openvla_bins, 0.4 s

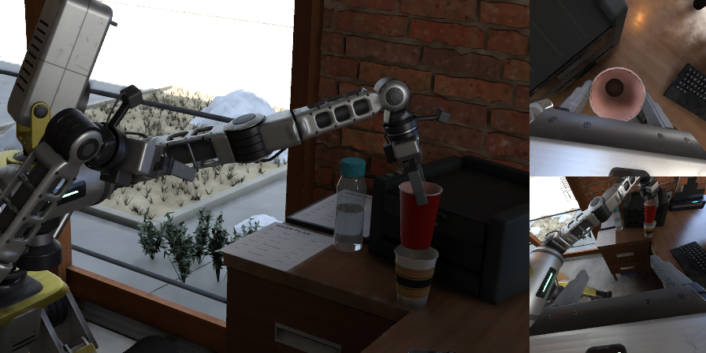R -169 -14 1384, 43 19 88, 87 17 -47, 110. L 314 29 1774, 32 91 24, -15 31 -94, 84. Camera 817, 3 -95 -31

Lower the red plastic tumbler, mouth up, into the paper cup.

128 128 128 128 128 128 255 127 165 140 128 128 128 192
